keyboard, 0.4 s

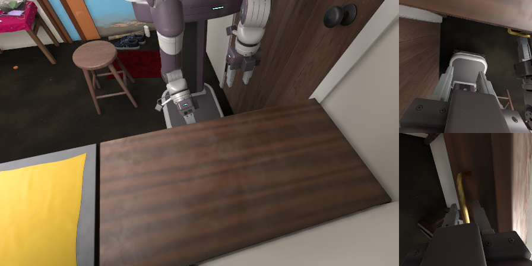R -7 595 356, 36 62 -69, 16 -77 -61, 32. L 141 466 490, 0 100 0, -97 0 -25, 50. Base. Camera 643, 1 86 51, 100 -2 0

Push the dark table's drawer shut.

R> a20 r54 w44 i8 e1 j3 L> w1
